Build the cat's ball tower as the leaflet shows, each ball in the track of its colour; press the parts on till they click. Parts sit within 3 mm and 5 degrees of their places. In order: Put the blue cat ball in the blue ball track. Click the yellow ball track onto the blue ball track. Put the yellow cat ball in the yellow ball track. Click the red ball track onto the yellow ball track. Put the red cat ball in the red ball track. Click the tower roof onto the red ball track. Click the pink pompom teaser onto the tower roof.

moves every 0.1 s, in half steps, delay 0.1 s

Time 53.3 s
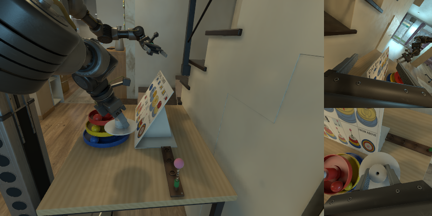C524 R464576391532589533570501429043e461504305 L496525512543523413416476452110e403504562

R429464600498480501500e597484678
R435466603498480501500e593468708
R438470605498480501500e585438736
R439474602497480499500e566414752
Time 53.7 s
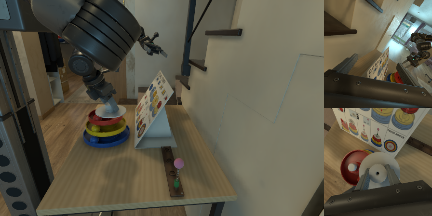C524 R453570407528589537578501438043e474501329 L497526512543523413416476452110e403504562

R444486593497486499500e532422730
R451500579498492501500e500440685
R466514553498496501500e490476609
R483520527e491502545
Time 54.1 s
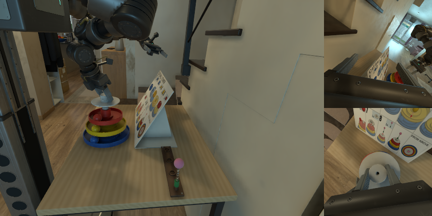C524 R442569425525589538583500445043e480487376 L496526513543522413416476452110e403504562

R495516509
R500510500
R500504500
hold
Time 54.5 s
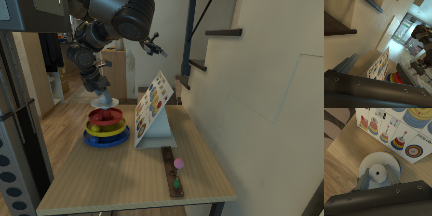C524 R442571426525589538583500445043e480490376 L497525512543523413416476452110e403504562

hold
R500500500
hold
hold
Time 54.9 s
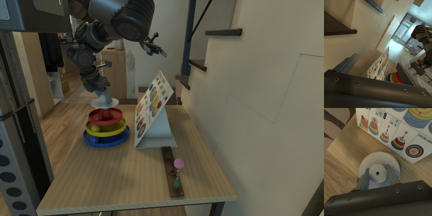C524 R441572426525589538583500445043e480490376 L496526513543523413416476452110e403504563

hold
R499510498
R498518496
R498526496
